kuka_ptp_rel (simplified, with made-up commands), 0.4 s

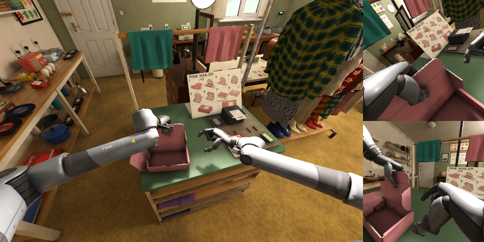R joints 14 73 -44 118 75 -3 25, 535 -159 925, 13 69 -71, 91 21 36, 40, tips 17 8 123, 27 85 125, 6 44 75, -13 40 67. L joints 48 46 -62 112 31 -62 66, 585 13 958, 3 -16 -99, -96 26 -7, 0, tips 19 -37 123, 24 -54 124, 6 -50 124, -12 -45 120. Torso joints 695. Base. Head -6 43. Camera 133 -8 1455, 73 -7 -68, -10 -100 0

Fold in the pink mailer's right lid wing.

R: GRIP(40.5)
L: GRIP(6.7)
L: SET_thumb({thumb_x -0.1, thumb_y 8.0, thumb_z 1.1})
L: SET_index({index_x 0.7, index_y -7.5, index_z 0.7})
L: SET_middle({middle_x 0.0, middle_y -8.6, middle_z 0.3})
L: SET_ring({ring_x -0.6, ring_y -6.7, ring_z 0.1})
